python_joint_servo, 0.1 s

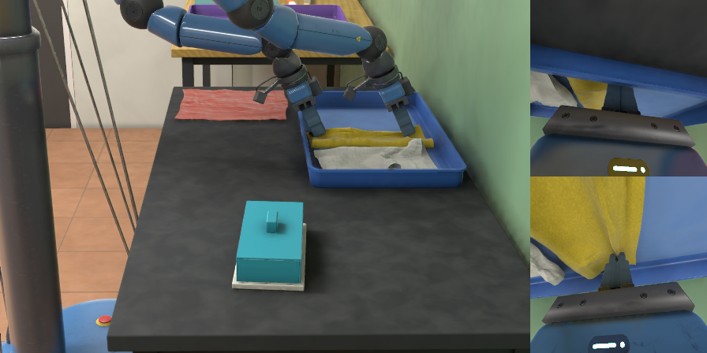R joints -1 36 40 -14 -54 33, 710 -247 23, 39 -19 -90, 44 90 0, 3. L joints -43 23 63 -8 -61 19, 526 -157 24, 39 -19 -90, 43 90 0, 5. Torso joints 741. Base. Camera -452 -1767 673, 43 82 -38, 89 -46 1
right.servo_j([-0.020, 0.635, 0.699, -0.247, -0.944, 0.576])
right.gripper.move(0.003)
left.servo_j([-0.744, 0.398, 1.100, -0.147, -1.070, 0.338])
left.gripper.move(0.005)
torso.move(0.741)
base.move(0.000, 0.000, 0.000)

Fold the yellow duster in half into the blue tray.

right.servo_j([-0.023, 0.645, 0.670, -0.250, -0.930, 0.584])
right.gripper.move(0.039)
left.servo_j([-0.744, 0.399, 1.091, -0.151, -1.071, 0.339])
left.gripper.move(0.038)
